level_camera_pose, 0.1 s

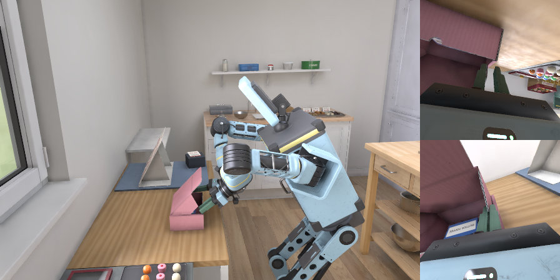R -93 668 1455, -98 18 2, 3 7 100, 2. L -52 666 1250, -79 61 -6, 10 4 -99, 17. Base. Camera 1567, -1 27 96, 100 3 0
R477667614402518502503507600002 L487667562421561494510504401017 B500500500

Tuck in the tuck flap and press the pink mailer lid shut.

R477667614401517500501504600000 L486661554427568496502497400020
